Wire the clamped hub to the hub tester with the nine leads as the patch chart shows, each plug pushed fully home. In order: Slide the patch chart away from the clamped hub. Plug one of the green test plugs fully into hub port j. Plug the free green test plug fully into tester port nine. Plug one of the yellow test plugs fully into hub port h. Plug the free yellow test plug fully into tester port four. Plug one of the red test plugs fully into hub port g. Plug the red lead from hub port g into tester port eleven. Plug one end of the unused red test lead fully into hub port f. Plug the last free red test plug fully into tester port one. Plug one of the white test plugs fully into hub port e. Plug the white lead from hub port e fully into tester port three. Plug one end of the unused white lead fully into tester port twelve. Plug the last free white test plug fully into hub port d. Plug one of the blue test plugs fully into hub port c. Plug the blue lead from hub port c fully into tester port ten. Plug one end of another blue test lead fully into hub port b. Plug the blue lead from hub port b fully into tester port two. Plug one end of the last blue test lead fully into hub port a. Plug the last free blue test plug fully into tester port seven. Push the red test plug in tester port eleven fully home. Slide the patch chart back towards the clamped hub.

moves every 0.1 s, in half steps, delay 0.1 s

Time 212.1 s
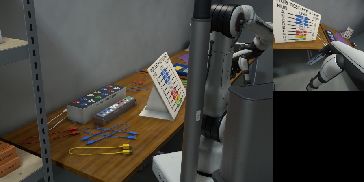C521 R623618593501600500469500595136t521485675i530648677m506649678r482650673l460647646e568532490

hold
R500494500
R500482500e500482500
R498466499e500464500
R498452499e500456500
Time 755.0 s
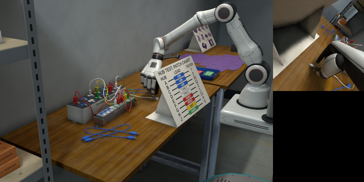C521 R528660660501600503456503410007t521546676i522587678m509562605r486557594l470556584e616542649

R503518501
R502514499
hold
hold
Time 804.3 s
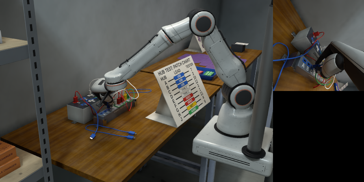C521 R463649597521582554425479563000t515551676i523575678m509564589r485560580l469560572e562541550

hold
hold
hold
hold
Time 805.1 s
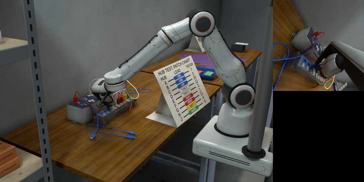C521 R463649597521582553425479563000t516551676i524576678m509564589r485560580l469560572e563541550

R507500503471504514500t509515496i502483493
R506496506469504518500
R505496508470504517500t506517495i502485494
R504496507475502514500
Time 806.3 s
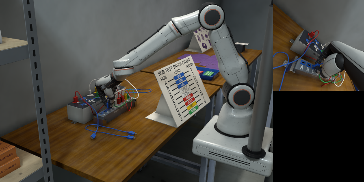C521 R463649597507596526431486571000t516553675i524576678m509564590r485561580l468560573e573536555

R505512497
R505516497503500501500l501500499
R505518497
R505520497
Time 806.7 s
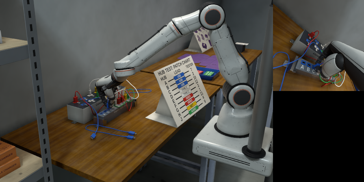C521 R463650597506596528431484570000t515554675i524576678m509564590r486561580l469560572e573536554

R504520499
hold
hold
R506522498500504500500t511539483i508460479m500500499
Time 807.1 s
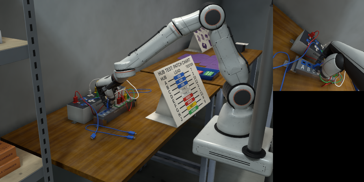C521 R463650597505596528431484570000t515554675i524576678m509564590r486561580l469560572e572536554

R506524498500506500500t511540482i508459478
R506522498499506498500
R506518498499504498500t511540482
R506518498
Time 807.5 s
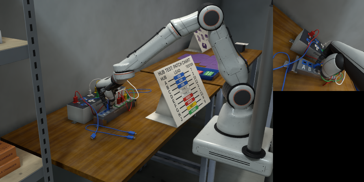C521 R463651597506596527434483573000t514554675i523576678m509564589r486561580l469560572e571536554

R508518497502500499500
hold
R506518498
hold
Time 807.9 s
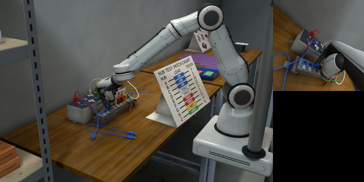C521 R463651597505596529434482573000t514555675i523577678m509564589r486561580l469560572e571536554

hold
R507512500t511534486i507463482r500500499
R507506500t510529489i505469486
R506500501t510525491i505472488
R506496501t509523492i504474489
R504496499t508521493i503476490
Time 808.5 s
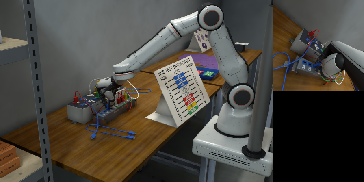C521 R464651597506596528434483573000t515554675i524577678m509564589r486561579l469560572e571536554

Rt508520493i504478491
Rt508520494i504479492
Rt507519494
R504496499i502480492
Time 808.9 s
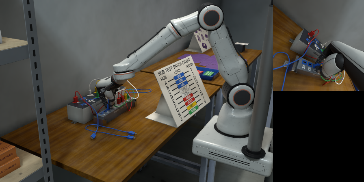C521 R464651597506596528434483573000t516553676i525577678m509564589r486561579l469560572e572536554

R503498501t507518494
hold
hold
hold
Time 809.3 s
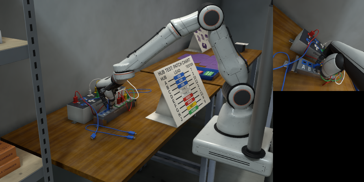C521 R464651597506596528434483573000t516553676i524577678m509564589r486561579l469560572e572536554

hold
R504496499t507514496i502486495m500500503r500499502l501499502
Rt506502499i500499498m500497506r500496505l502496504
R503496498t505492501i498511500m500500510r500498508l501497510
Rt505491501i498513500m499499512r500499506l501498510
Rt504490501i498512500r500499504
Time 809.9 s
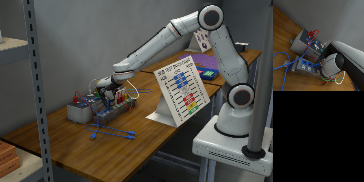C521 R464650596506596528434483573002t519550676i523582678m509563597r486558586l470556579e572536554

Rt503492500i499505500m500499505r500500503
Rm500500503r500500503l500500502
Rt502495501m500500503r500500503
R504500502r500500503
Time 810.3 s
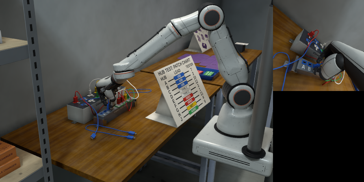C521 R464650596506596528434483573012t522543676i522590678m509562605r486558591l469556585e572536554

R504502502i500499500r500500503
R506502501r500500502
hold
R503500501
R503496501t500497501
R500490500
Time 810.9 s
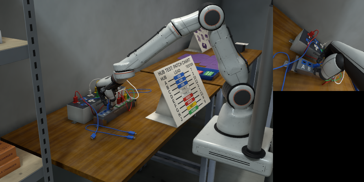C521 R464650596506596528434483573012t522542676i522590678m509562606r486557594l469556585e572536554

R498482497m499500500
R494472494t499502500m500500499
R493464493t499503500
R493448493
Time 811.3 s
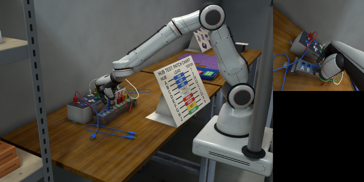C521 R463646595506596528434483573013t522541677i522589678m509562606r486557594l469556585e573535553

R493432493
R493420493
R496416493
R497418495
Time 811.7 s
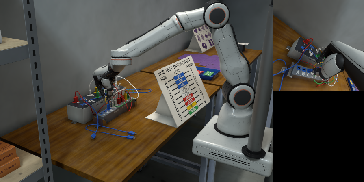C521 R461631594506596528434483573011t521543677i522589678m509562606r486557594l469556585e578533553

R498434497
R500462500
R503486501
hold
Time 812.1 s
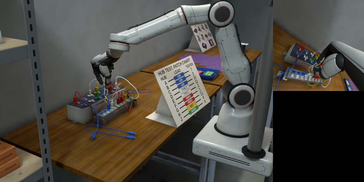C521 R460619593506596528434483573011t521543677i522589678m509562606r486557594l469556585e581532552

hold
R496518483483494504500
R490540459467488505500
R484558439463478505500
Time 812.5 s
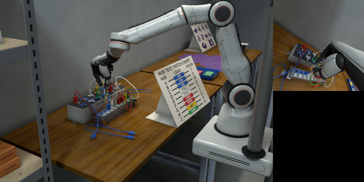C521 R458624588504598517431490572011t521543677i522589678m509562606r486557594l469556585e581532553

R478572419467468505500
R476580408478462503500
R474582405486460500500
R475582411491468497500
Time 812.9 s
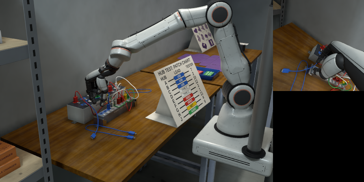C521 R452641569502600501414501552011t521543677i522589678m509562606r486557594l469556585e577534553

R477578424492480496500
R485560452493490497500
R495544477
R500520493
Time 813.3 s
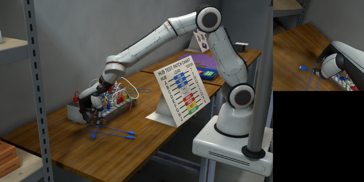C521 R448654557506600499410506543011t521543677i522589678m509562606r486557594l470556585e568538551

R502506496
hold
hold
R501508487499502503500
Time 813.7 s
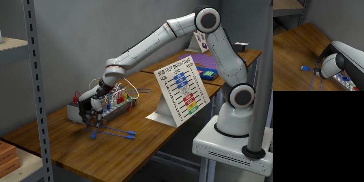C521 R448655557505600498410505543011t521543677i522589678m509562606r486557594l470556585e567538551

R501520473499504503500
R501526466502504503500m499500500
R502522470502504503500
R502516482
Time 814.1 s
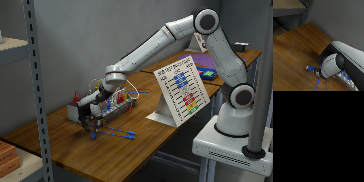C521 R448661550503600498411503546011t521543677i522589678m508562606r486557594l470556585e565540548

R502514496i500501500
R503508501
Rt500500499i501501500
Rm499500500
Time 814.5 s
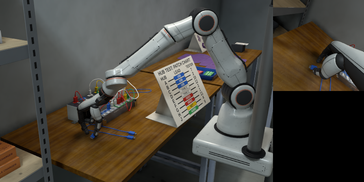C521 R448662549503600498411503546011t521543677i523589678m508562606r486557594l470556585e564540548

hold
hold
R501496502t500501500
R501492502m499500500
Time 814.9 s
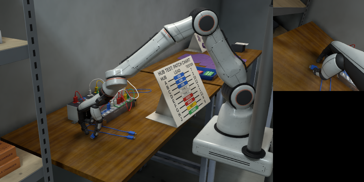C521 R448662549503600498411503546012t521543676i523589678m507562606r486557594l470556585e564540548

R497492502
R494496502
R496502501i501500500m499499499
R498504501
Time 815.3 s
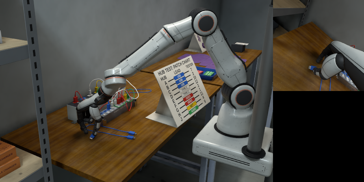C521 R447662549503600498411503546011t521544676i524589678m507562606r486557594l470556585e563541548

Ri501501500m498499499
Rt500499501i500501500
Rt500498501i500501500
Ri500501500m499500500
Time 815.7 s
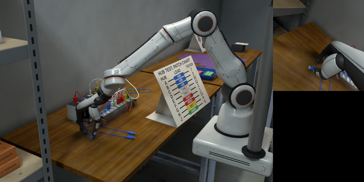C521 R446662550503600498411503546009t521545676i525588678m505562606r486557594l470556585e563541548

R506502501
R507502500i501501501m498500500
R510502501t500497501
R512504500i501501500m498500500
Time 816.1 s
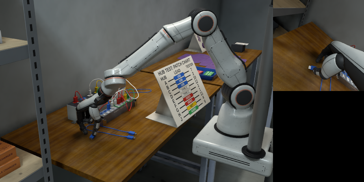C521 R447662549503600498411503546010t521544677i527589678m504562606r486557594l470556585e564540548

R513504498m498500500
R513504498i501501500
R511504498m498500500
R507502500i501502501m498500500
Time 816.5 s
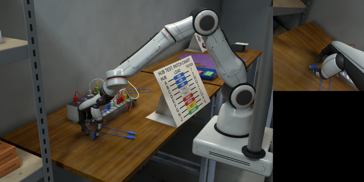C521 R449663549503600498411503546012t521541677i529588678m503562606r486557594l470556585e565540548

Ri501502500m498500500
R503498501t500501499
Rt500502499
hold
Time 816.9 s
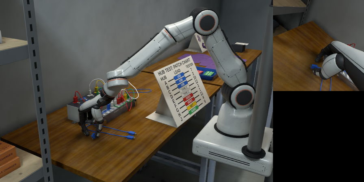C521 R449663549503600498411503546012t521542677i530589678m502562606r486558594l469556585e565540548

hold
hold
R503500501
hold
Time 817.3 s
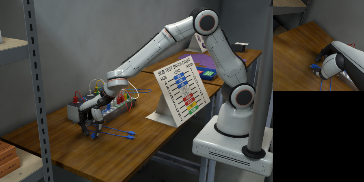C521 R449663549503600498411503546011t521543677i530589678m502562606r486558594l469556585e565540548

hold
Rm501499499
Ri506496500m502499499
Ri505496500m503500500
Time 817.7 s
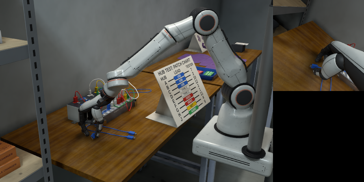C521 R449663549503600498411503546011t521543677i532588678m503562606r486557594l469556585e565540548

Ri502497500m503500500
hold
Ri499499500m502500500
hold
Ri500498500m501500500
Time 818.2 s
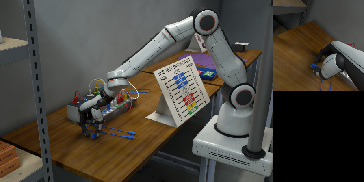C521 R449663549503600498411503546009t521543676i534584678m507562606r486557594l469556585e565540548

Rm501500500
Ri500498500
Rm501500500
hold
Ri499499500m501500500
Ri500498500
hold
Ri500498500
hold
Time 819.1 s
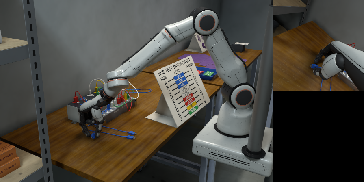C521 R449664549503600498411503546006t521543676i534580678m509562606r486557594l469556585e565540548

Ri500498500
R503500501499502498500
R503502501497502495500i500498500
R504504502496500493500
R506506501495498492500
